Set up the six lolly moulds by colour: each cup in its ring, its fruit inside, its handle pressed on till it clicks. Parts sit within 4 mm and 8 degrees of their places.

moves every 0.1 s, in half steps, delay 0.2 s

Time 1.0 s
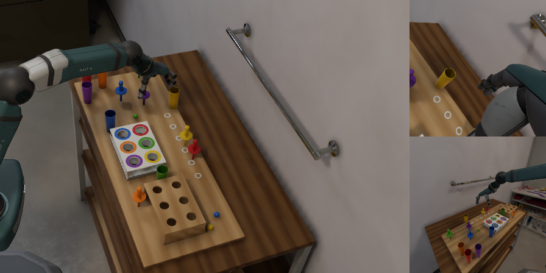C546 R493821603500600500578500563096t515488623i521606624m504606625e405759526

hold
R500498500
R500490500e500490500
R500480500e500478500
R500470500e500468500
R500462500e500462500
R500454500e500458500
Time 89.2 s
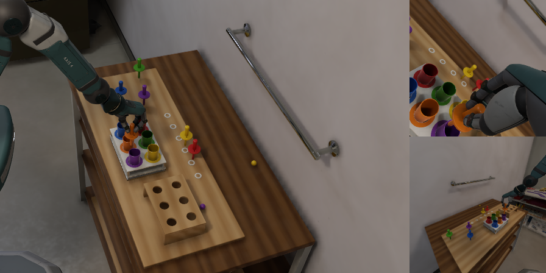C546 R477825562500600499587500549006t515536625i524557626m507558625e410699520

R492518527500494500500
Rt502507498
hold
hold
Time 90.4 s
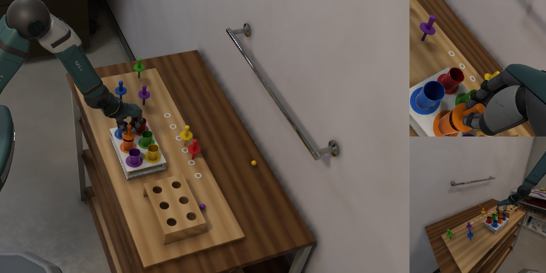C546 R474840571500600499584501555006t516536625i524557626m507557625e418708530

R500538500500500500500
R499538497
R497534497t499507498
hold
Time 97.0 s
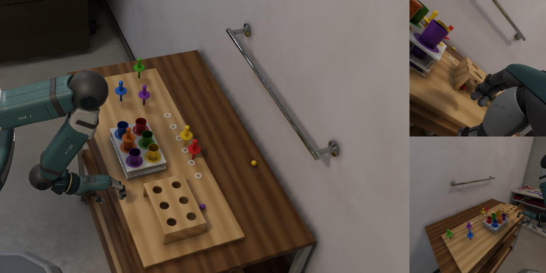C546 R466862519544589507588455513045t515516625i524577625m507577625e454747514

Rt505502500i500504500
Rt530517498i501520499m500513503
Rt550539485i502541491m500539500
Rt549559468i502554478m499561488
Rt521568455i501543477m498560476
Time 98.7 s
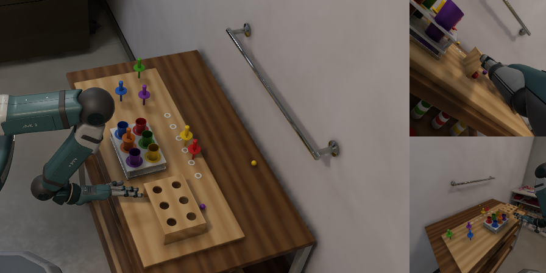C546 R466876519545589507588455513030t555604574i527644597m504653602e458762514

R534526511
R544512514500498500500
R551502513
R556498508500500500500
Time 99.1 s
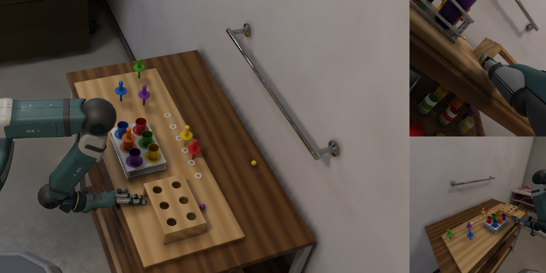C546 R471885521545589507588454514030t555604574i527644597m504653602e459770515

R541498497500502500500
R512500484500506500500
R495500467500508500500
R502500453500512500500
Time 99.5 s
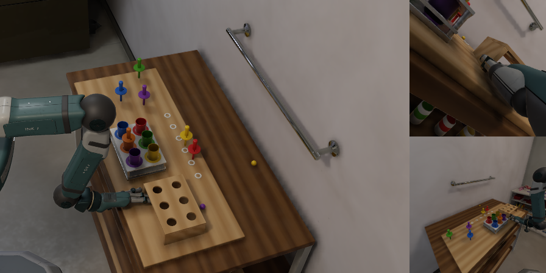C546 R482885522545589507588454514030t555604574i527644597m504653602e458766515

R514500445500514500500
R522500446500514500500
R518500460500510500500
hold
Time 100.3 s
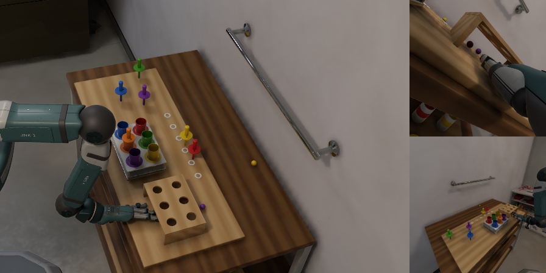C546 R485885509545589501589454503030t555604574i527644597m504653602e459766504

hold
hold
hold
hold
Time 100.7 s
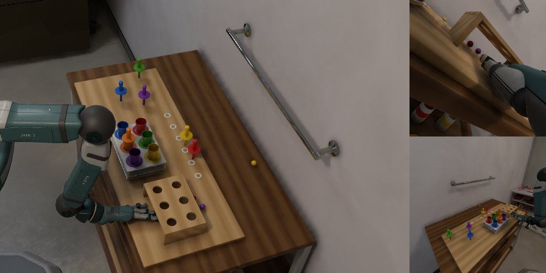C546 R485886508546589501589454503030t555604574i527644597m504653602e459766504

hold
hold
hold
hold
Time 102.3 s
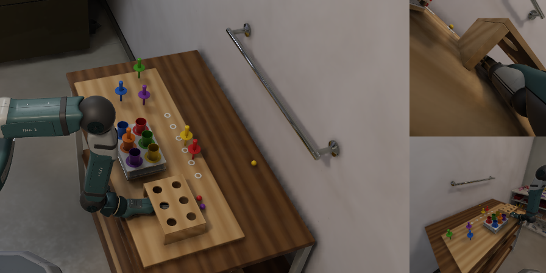C546 R502886518545589504589455509030t555604574i527644597m504653602e459763510

R530500512
R532498512500498500500
R532500512
R526500510500498500500
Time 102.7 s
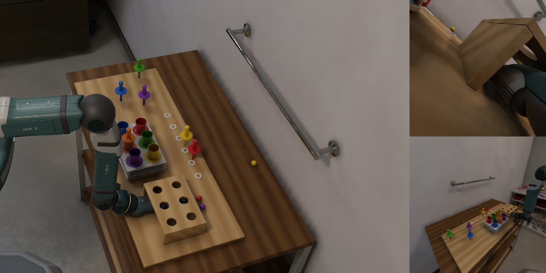C546 R510886522545589505588454510030t555604574i527644597m504653602e458763512

R500500500
R469500490500502500500
R446498479
R433498474500504500500
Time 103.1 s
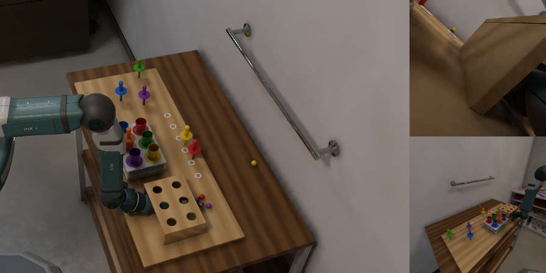C546 R514886523545589506588455511030t555604574i527644597m504653602e458764512

R421500470500504500500
R413502469500506500500
R409502467500506500500
R410500465500506500500
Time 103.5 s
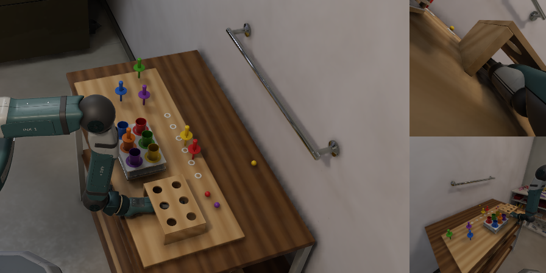C546 R501885518545589504589454509030t555604574i527644597m504653602e459763510

R410494465500508500500
R416484468500508500500
R432460475500506500500
R455434484500504500500
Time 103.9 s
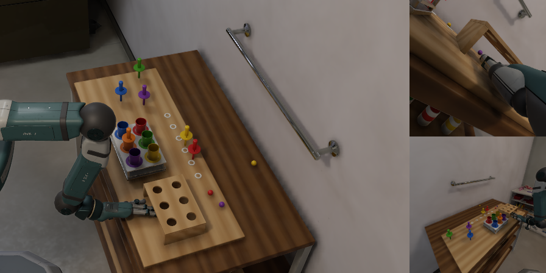C546 R481885511546589502589454505030t555604574i527644597m504653602e459767506

R477416492
R493414497
R500424500
R500440500
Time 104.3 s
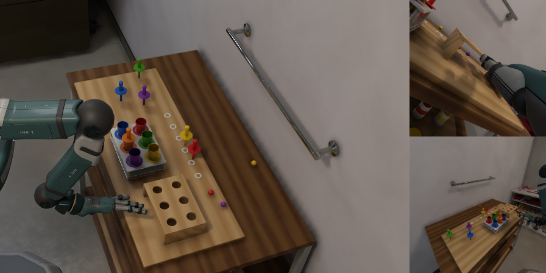C546 R471872507546589501589454501030t555604574i527644597m504653602e458758503

R500466500
hold
hold
hold
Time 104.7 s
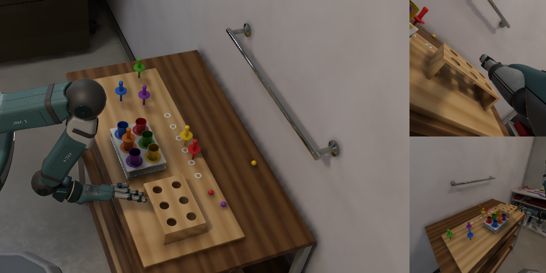C546 R471860507546589501589454502030t555604574i527644597m504653602e454743503

Ri500501498
Rt511492504i499497503m500498502
Rt523467521i499487513m501487512
Rt515437538i498471523m502473519
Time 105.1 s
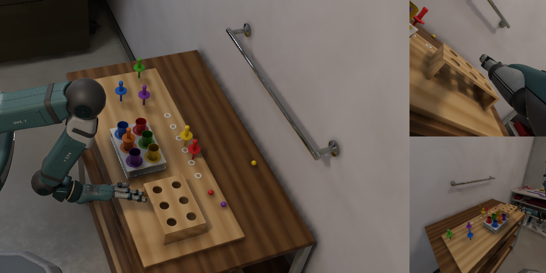C546 R471860507546589501589454502030t555604574i527644597m504653602e454743503

Rt481413546i498469522m502462519
Rt442411532i498478514m501468513
Rt448444516i499487507m500479506
Rt464469500i499493503m500490502
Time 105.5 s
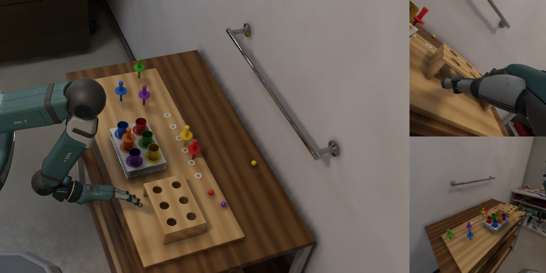C546 R471860507546589501589454502069t565535618i525615620m506621622e454743503

Rt486487497
R501498498499500502500t492502499i500494502m500492500
R504488500499500506500t496513500i500488501m500487500
R508480502500500513500
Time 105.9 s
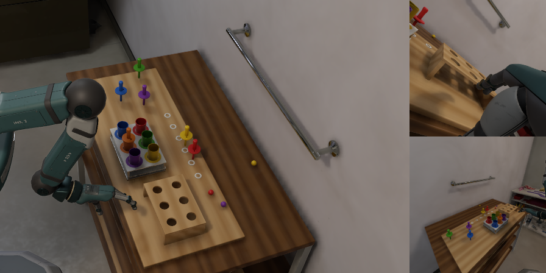C546 R471860507546589501589454502096t518490624i524604625m506607625e454743503

R510480502501500522500t499511500i500492499m500489500
R511484501498500528500t500512500i500493499m500488500
R514484502498498514500t500514500i500490500m500488500
R520482505500498496500t500513500i500489500m500488500
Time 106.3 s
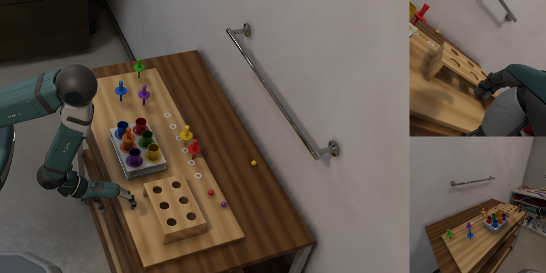C546 R472857508535594501594465502072t515505624i524592626m506592625e449733503

R527482508501498483500t500511500i500489500m500488500
R538482509502498481500t500508500i500489500m500488500
R564482514501498494500t500502500i500489500m500495500
R590480519500496509500t500502500i500495500m500495500
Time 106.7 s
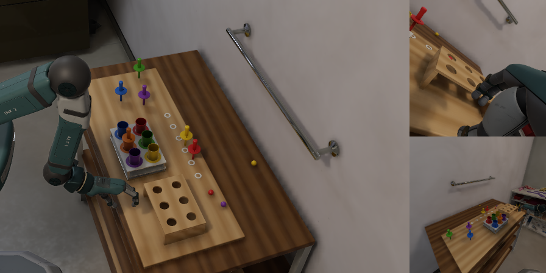C546 R477853509538593501592462503043t515520625i523579626m506577626e445727504

R604482523500496515500t500499500m500499500
R605488524499496517500t500505499i500499499m500496499
R606492522499496517500t500500499i500499500m500499500
R606492522499496517500t500504499i500497499m500498499
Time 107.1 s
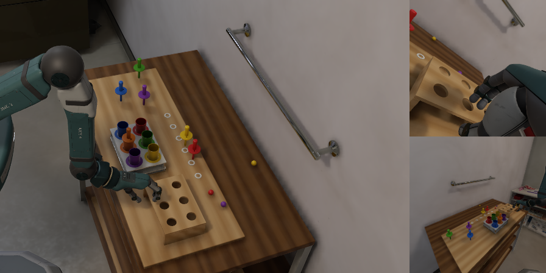C546 R496850513533594502594467505034t515522625i524572626m506571626e441722505

R605494524499496517500t500503500i500497500m500498500
R605494524499496517500t500504500
R605496524499498517500
R606498522500498515500t500498500i500501500m500501500
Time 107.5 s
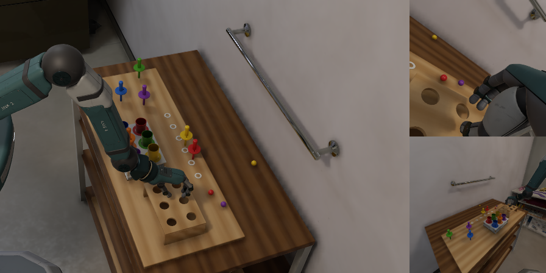C546 R518848518520598502598480508028t515526624i523569625m506569625e441722507

R604504523498498514500
R604512523498498514500
R596528522498498514500
R580544517499498511500
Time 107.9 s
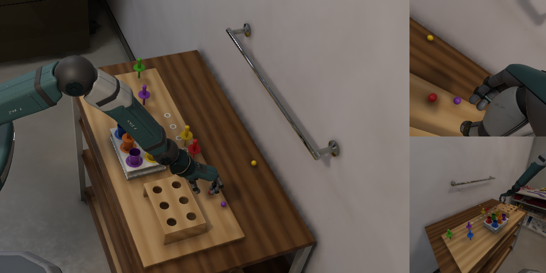C546 R540849523508600501599492510029t515525624i523569625m506569625e447731509

R552552511499498506500
R528550506
R510532502500500500500
hold
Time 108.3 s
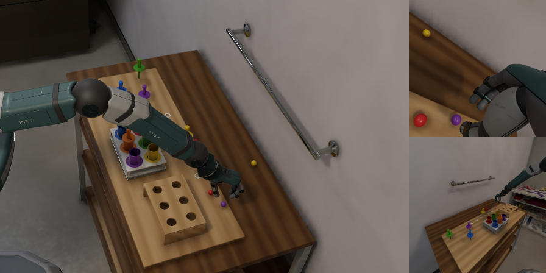C546 R554858526500600500599500512029t515525624i523569625m506570625e456750511

hold
hold
hold
R500524500t500503500i500496500m500496500
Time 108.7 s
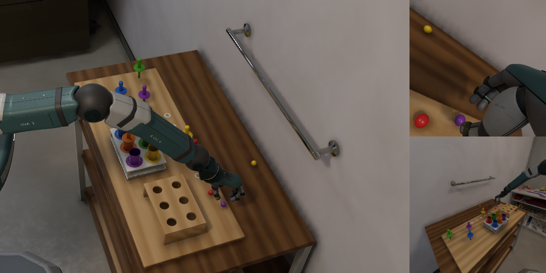C546 R555860526500600500599500512029t515525624i523569625m506570625e457754511

R498546499
R498548499t500503500m500496500
R501530498t500503500i500496500m500496500
R498514499i500496500m500496500
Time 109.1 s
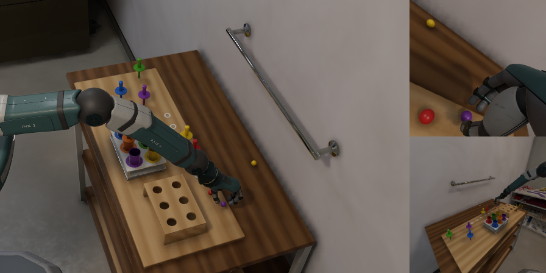C546 R555867526500600500599500512024t515527624i524566625m506566625e458758511

R500504500t500503500i500496500m500496500
Rt500503500i500496500m501496500
Ri500496500m501496500
Rt500503500i500496500m500495500
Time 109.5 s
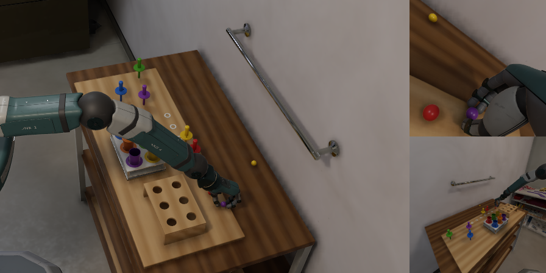C546 R555869526500600500599500512017t515530624i524562625m506562625e458761511

R498496499t500499500i501500500m499500500
R492474503t500501500i500501500
R479450508500498500500i500501500
R453436520500496500500t500503500i499499500m500498500
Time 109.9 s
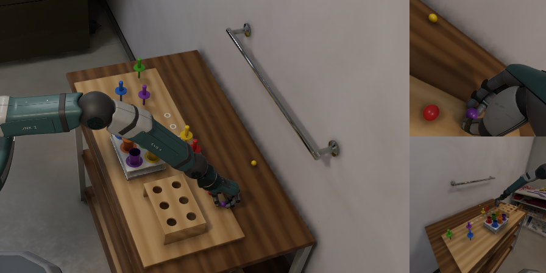C546 R554869526500600500599500512015t515530624i524560625m506560626e458761511

R429436529500494500500
R413446537500492500500
R405458540499490502500
R401468543499490502500
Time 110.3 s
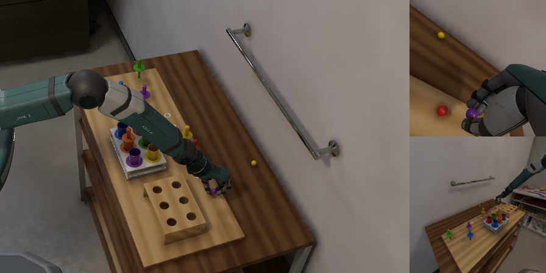C546 R543856531501600500599499515014t515531625i523560626m506559626e453745513

R400472544501490503500
R400476544501490503500
R399476544499488502500
R398476545499486502500
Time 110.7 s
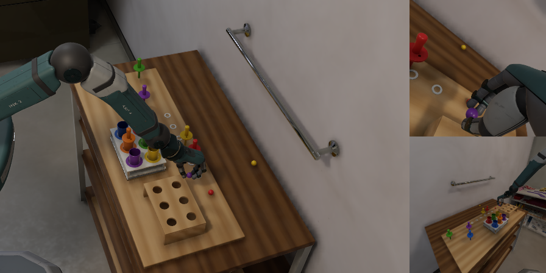C546 R523849539501600500598499522014t515531625i523560626m506559626e444728517

R399476546499486502500
R399480546499484502500
R399484546500484500500
R406494542500484500500
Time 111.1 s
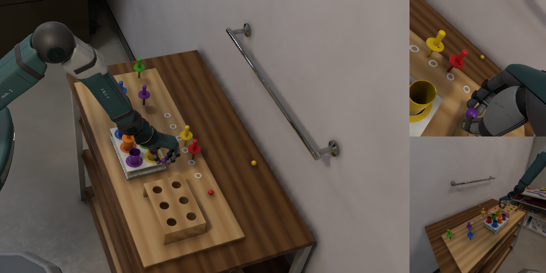C546 R502844548501600500595499532014t515531625i523560626m506559626e434717520

R419504538501486503500
R444516527501490503500
R466524517
R484518510
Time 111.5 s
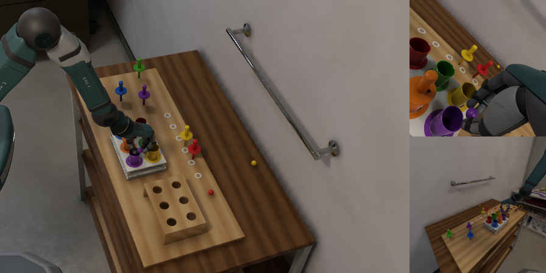C546 R483843555501600500591499542014t515531625i523560626m506559626e426710524

R494508504499498502500
hold
hold
R501500503500500500500i500499500
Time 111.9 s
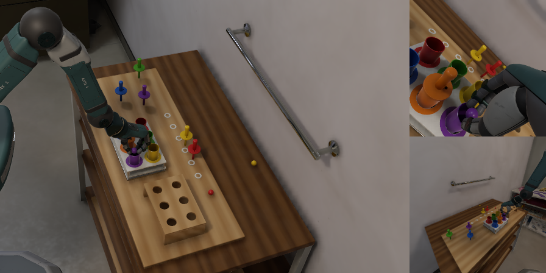C546 R480846557500600500590500543014t515531625i523560626m506559626e426712527

R501498503t500501500m500499500
R499496502t500499500i500501500m500501500
R500494500t500497500i500504500m500503500
R500492500t500495500i500506500m500506500
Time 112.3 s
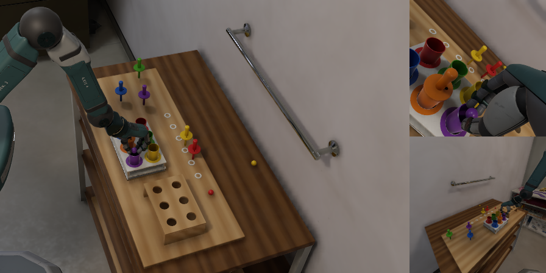C546 R480846557500600500590500544014t515530625i524560626m506559626e426712527

R504490500t500492500i500509500m500510500
R523482493500504500500t500496500
R547478484500508500500i500504500
R577488476500512500500m500501500
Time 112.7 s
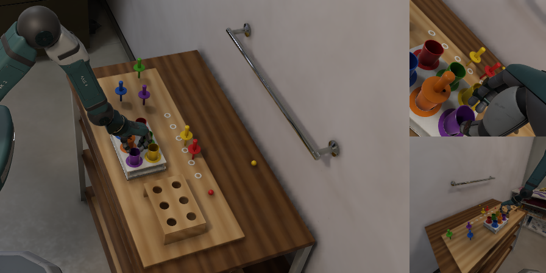C546 R481844557500600500590500543027t515524625i523567626m506567626e425711526

R598502468500514500500
R608514466500516500500
R609520464501514498500
R607524463501512498500
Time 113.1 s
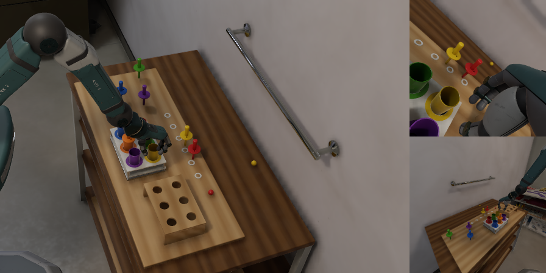C546 R498842552499600500594501535030t515524625i523569626m506569626e429713523

R607526463501512498500
R609528464501512498500
R606530465501510498500
R599536466500508500500
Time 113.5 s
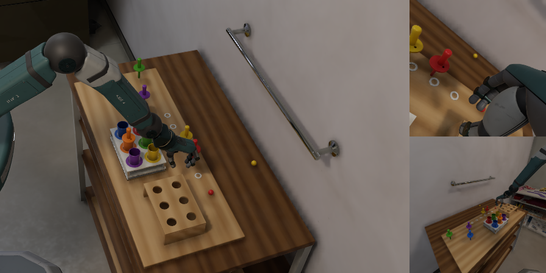C546 R521848545500600500597500526030t515524625i523569626m506569626e440724520

R589542468500508500500
R567546478501506498500
R542544486
R519528493
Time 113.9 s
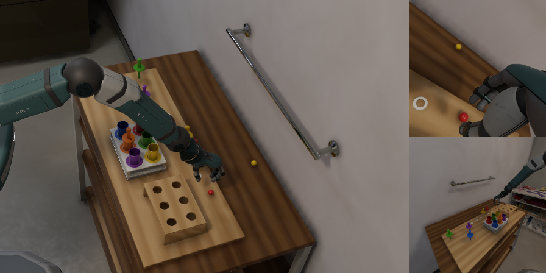C546 R541856539499600500598501519030t515524625i523569626m506569626e450739517

hold
R501500498501500498500
hold
hold
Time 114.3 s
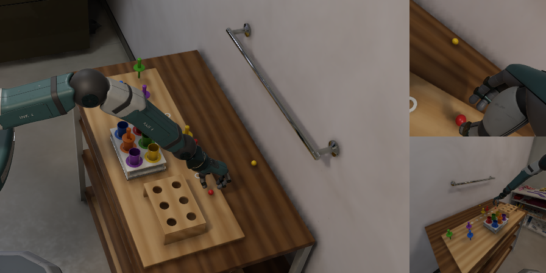C546 R544860538500600500598500519030t515524625i523569626m506569626e454747517

R500524500t500507500i500494500m501494500
R501546498
R499546497i500494500m500494500
R500530500t500506499i500493499m500494499
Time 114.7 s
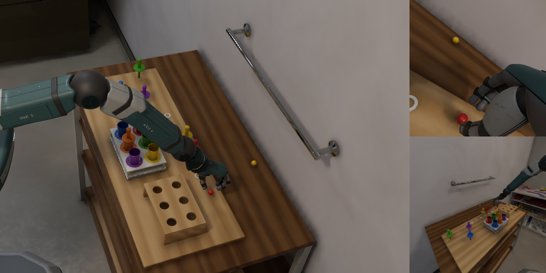C546 R544864538500600500598500518025t515527625i524567626m506567626e454748517

R500514500t500505500i500494500m500494500
Rt500505500i500494500m500494500
Rt500502499i500500499m500499499
R498500499i500500499
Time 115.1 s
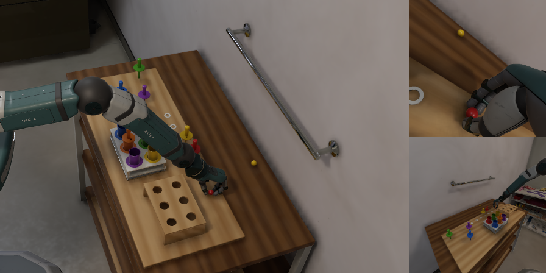C546 R545869538500600500598500518013t515532625i524560626m507560626e456754517

hold
R499496502
R492474507500498500500
R482450516500496500500
